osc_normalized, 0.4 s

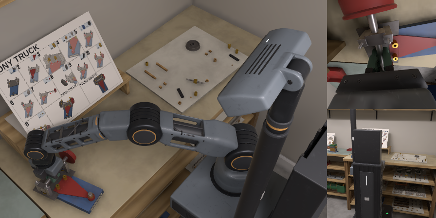R 533 389 56, 2 -5 -100, -97 -24 -1, 12. Base. Camera -187 674 1186, 42 -50 -76, -77 -64 0

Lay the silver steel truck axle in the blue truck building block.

[-0.014, 0.049, -0.001, 0.000, 0.000, 0.000, 1.00, 0.000, 0.000, 0.000]
